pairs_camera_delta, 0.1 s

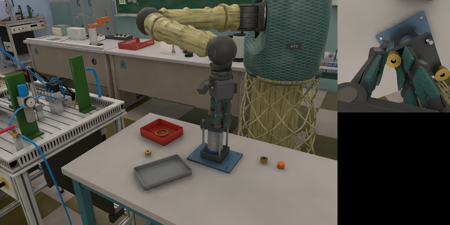R 169 25 932, 5 90 42, -21 -41 89, 23. Base. Camera 607, -5 -90 -43

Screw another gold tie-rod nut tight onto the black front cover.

position x=+2 y=+1 z=+0 rotation rx=+1.5 ry=+22.8 rz=+10.2 grip=-13 | base forward=+0 left=+0 turn_left=+0.0
